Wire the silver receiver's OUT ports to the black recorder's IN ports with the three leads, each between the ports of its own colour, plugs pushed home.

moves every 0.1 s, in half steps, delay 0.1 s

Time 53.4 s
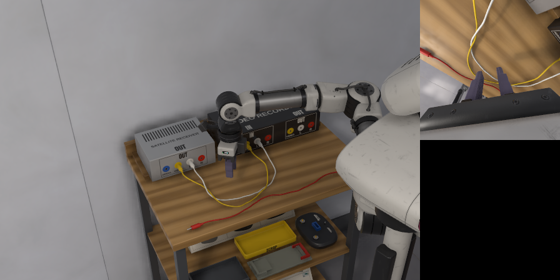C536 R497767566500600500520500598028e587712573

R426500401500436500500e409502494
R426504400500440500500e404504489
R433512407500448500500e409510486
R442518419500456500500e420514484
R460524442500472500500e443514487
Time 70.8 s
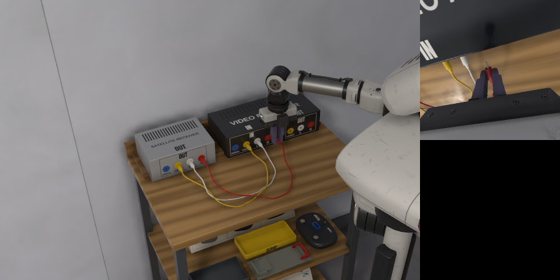C536 R535775614500600500592500539011e615715568

R493524513
hold
hold
hold
R500500502
R499500504
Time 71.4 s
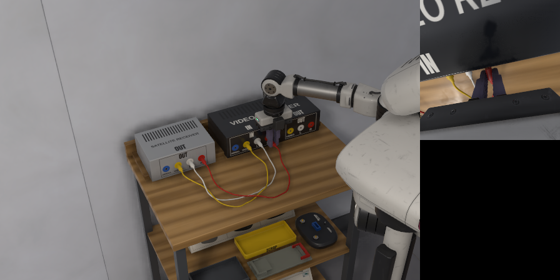C536 R534779616500600500592500540011e612719570

R497500505
R496500507
R496500509
R495500511e491496502
R495500511e491496502
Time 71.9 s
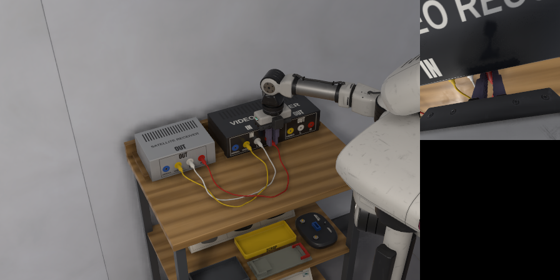C536 R533779618500600500592500540011e610719571

R495498513e491498502
R493498513e491500502
R493498515e489496502
R493498515e491500502
R492498517e491502502
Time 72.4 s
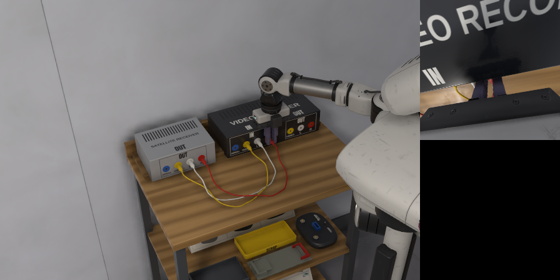C536 R532780620501600499592500540011e607719572

R492498517
hold
hold
R497498503
R500498498
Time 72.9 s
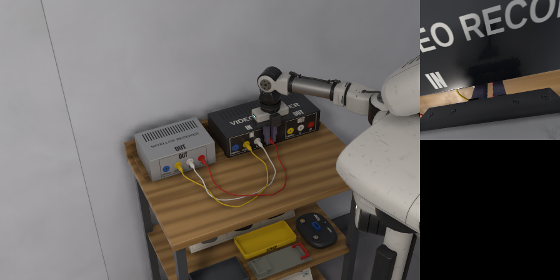C536 R532780621501600499592500540011e606719572

hold
hold
R500498498500498500517
R500498500
hold
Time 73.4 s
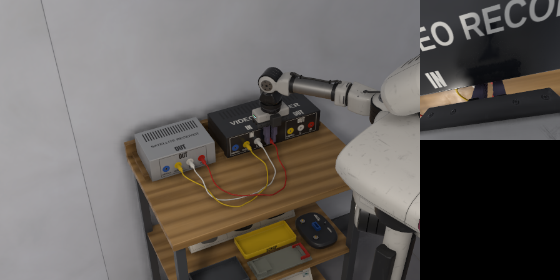C536 R532780621500600500592500540011e608719572

hold
hold
R500500500
hold
hold
R501476494
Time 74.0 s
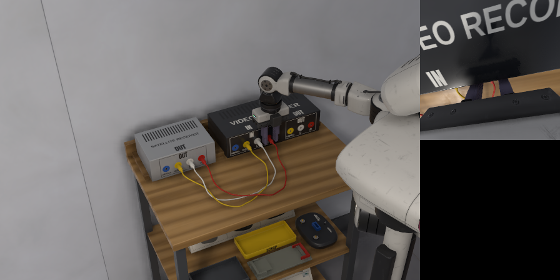C536 R532779621500600500591500541028e608719571

R505450487
R513424470e524456485
R523414454e538450478
R525412442e543448473
R525420442e541456472
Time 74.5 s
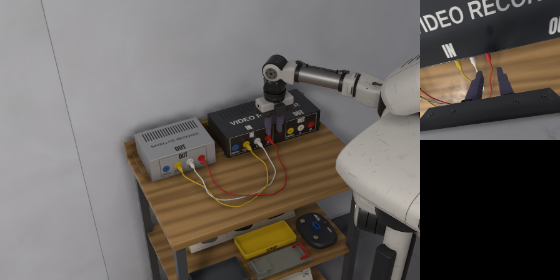C536 R535764614500600501591500541028e612712569

R521438453e530466478
R516458467e520476484
R508478481
hold
hold
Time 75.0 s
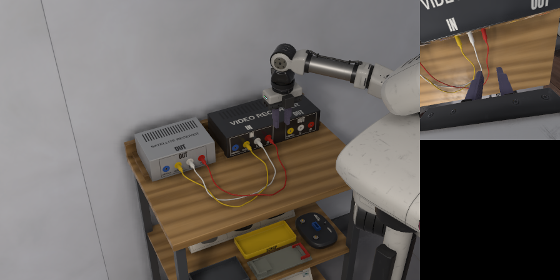C536 R539752605500600500591500541028e619704564

hold
hold
hold
hold
hold
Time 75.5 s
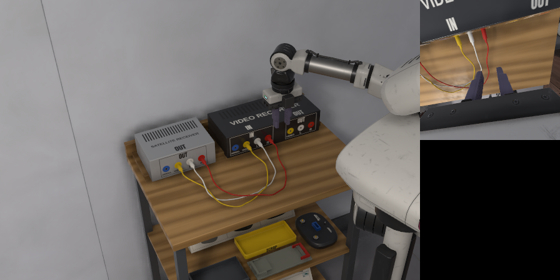C536 R539752605500600500591500541028e619704564

hold
hold
hold
hold
hold
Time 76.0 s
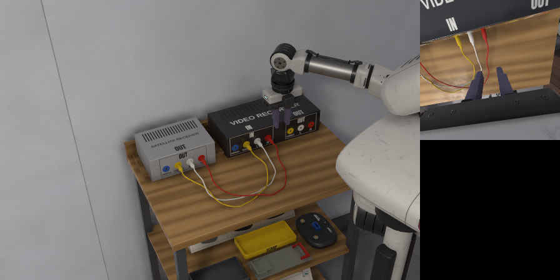C536 R539752605500600500591500541028e619704564

done
